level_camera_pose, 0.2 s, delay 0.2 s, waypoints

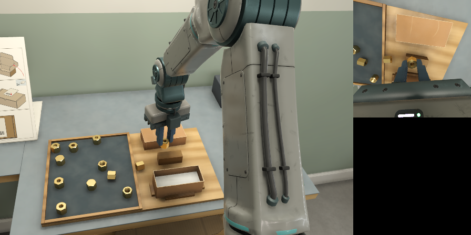R 21 621 633, 0 100 1, 88 0 48, 21. Base. Camera 1509, 6 65 76, 100 -9 0
R505655408500600501588500548021 B500500500

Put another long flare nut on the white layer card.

R520653392499600500595500532013
